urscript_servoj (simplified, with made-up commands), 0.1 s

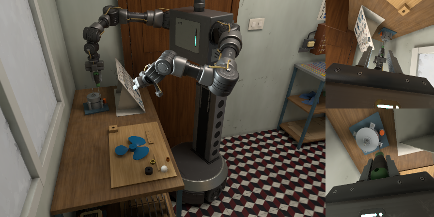R joints 99 33 -115 79 -71 12 70, 599 -322 225, 1 0 -100, -91 40 0, 33. L joints 71 42 -63 102 -63 17 60, 530 114 327, 0 -78 -62, 100 0 0, 40. Torso joints 849. Base. Camera 1038 1063 842, -48 -71 -52, -82 57 -2
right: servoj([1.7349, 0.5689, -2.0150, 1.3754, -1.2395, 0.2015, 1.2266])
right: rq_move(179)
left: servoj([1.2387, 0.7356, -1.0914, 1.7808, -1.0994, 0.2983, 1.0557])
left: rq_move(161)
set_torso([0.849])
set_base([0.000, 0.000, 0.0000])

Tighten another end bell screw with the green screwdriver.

right: servoj([1.7294, 0.5669, -2.0135, 1.3711, -1.2426, 0.1978, 1.2547])
right: rq_move(209)
left: servoj([1.2393, 0.7342, -1.0922, 1.7781, -1.0998, 0.2986, 1.0548])
set_base([0.000, 0.000, 0.0005])
